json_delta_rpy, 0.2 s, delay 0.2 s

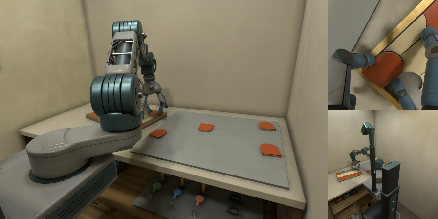R 618 25 40, -3 -12 -99, 21 97 -13, 51, tips 0 -34 157, 97 0 156, 0 36 157, -97 0 156. Base. Camera -218 -453 379, 84 43 -33, 43 -90 -5

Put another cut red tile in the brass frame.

{"arm": {"position": {"x": -0.3, "y": 0.0, "z": -1.8}, "grip": 0.23}}
